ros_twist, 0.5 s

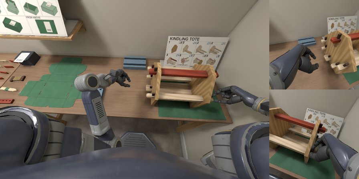R 341 -407 1071, 13 44 -89, 99 -1 14, 7, tips 15 31 125, 15 62 126, 6 44 74, -10 40 66, -21 39 59. L 406 57 1071, 0 -60 -80, -100 0 0, 8, tips 15 -30 124, 15 -63 125, 6 -44 74, -10 -40 66, -21 -39 59. Base. Head 4 60. Camera 98 2 1534, 50 3 -87, 6 -100 0

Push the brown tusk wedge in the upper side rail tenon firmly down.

right_twist: {linear: {x: 0.006, y: 0.001, z: -0.032}, angular: {x: 0.02, y: 0.02, z: 0.00}}
right_gripper: {position: 0.006}
right_thumb: {thumb_x: 0.000, thumb_y: 0.000, thumb_z: 0.000}
right_index: {index_x: 0.000, index_y: 0.000, index_z: 0.000}
right_middle: {middle_x: 0.000, middle_y: 0.000, middle_z: 0.000}
right_ring: {ring_x: 0.000, ring_y: 0.000, ring_z: 0.000}
right_little: {little_x: 0.000, little_y: 0.000, little_z: 0.000}
left_twist: {linear: {x: 0.000, y: 0.000, z: 0.000}, angular: {x: 0.00, y: 0.00, z: 0.00}}
left_gripper: {position: 0.008}
left_thumb: {thumb_x: 0.000, thumb_y: 0.000, thumb_z: 0.000}
left_index: {index_x: 0.000, index_y: 0.000, index_z: 0.000}
left_middle: {middle_x: 0.000, middle_y: 0.000, middle_z: 0.000}
left_ring: {ring_x: 0.000, ring_y: 0.000, ring_z: 0.000}
left_little: {little_x: 0.000, little_y: 0.000, little_z: 0.000}
cmd_vel: {linear: {x: 0.000, y: 0.000}, angular: {z: 0.000}}
head: {pan: 0.00, tilt: 0.00}
